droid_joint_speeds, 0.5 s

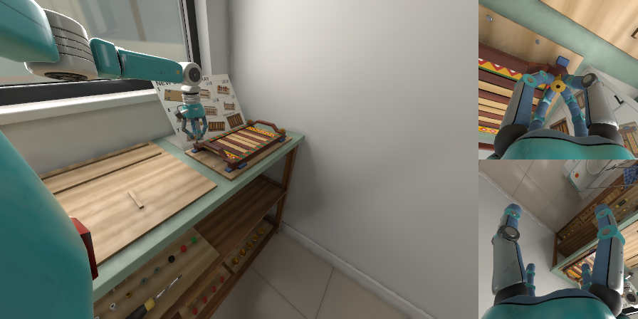R joints 93 30 -51 85 94 -113 -14, 444 -61 394, 0 0 -100, 0 100 0, 126, tips 0 -73 123, 72 0 123, 0 72 123, -72 0 123. L joints 38 66 -40 63 -104 81 159, 465 574 79, -1 0 -100, -94 34 2, 16, tips 0 17 122, 17 0 123, 0 -13 122, -13 0 123. Torso joints 535. Base. Head 42 32. Camera 143 60 331, 63 57 -53, 67 -74 0

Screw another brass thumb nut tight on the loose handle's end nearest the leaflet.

[0.00, 0.00, 0.00, 0.00, 0.00, 0.00, 0.00, 0.00, 0.000, 0.000, 0.000, 0.000, 0.000, 0.000, 0.000, 0.000, 0.000, 0.000, 0.000, 0.000, -0.01, -0.01, 0.00, -0.04, 0.00, -0.02, -0.03, 0.99, 0.000, 0.000, 0.000, 0.000, 0.000, 0.000, 0.000, 0.000, 0.000, 0.000, 0.002, 0.000, 0.000, 0.000, 0.000, 0.000, 0.00, 0.00]
